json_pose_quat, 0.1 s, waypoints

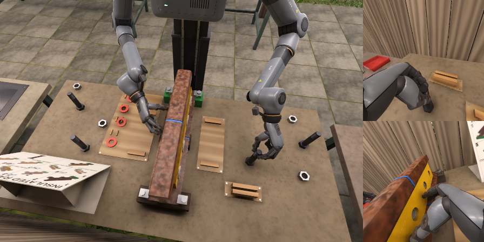R 442 -48 112, -2 87 -50, 99 -3 -10, 95, tips 17 -10 123, 28 99 125, 6 104 125, -13 40 66. L 532 349 105, 33 -33 -88, -71 -70 0, 16, tips 16 -29 123, 25 -60 125, 6 -62 124, -13 -40 61. Base. Camera 840 88 795, -51 -8 -86, -15 99 0
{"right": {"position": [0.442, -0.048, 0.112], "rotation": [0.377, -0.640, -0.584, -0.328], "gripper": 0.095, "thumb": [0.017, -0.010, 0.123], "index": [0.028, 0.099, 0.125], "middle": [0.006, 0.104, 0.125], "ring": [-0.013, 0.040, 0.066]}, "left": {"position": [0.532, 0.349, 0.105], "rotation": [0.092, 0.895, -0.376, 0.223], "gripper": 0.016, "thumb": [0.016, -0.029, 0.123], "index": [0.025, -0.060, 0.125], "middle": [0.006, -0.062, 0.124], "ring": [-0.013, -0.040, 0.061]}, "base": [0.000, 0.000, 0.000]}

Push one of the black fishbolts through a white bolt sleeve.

{"right": {"position": [0.438, -0.039, 0.113], "rotation": [0.384, -0.631, -0.593, -0.320], "gripper": 0.080, "thumb": [0.016, -0.010, 0.123], "index": [0.028, 0.087, 0.128], "ring": [-0.013, 0.040, 0.067]}, "left": {"position": [0.533, 0.350, 0.135], "rotation": [0.092, 0.893, -0.378, 0.224], "gripper": 0.001, "thumb": [0.019, -0.049, 0.117], "index": [0.024, -0.050, 0.121], "middle": [0.006, -0.053, 0.120], "ring": [-0.013, -0.041, 0.057]}}
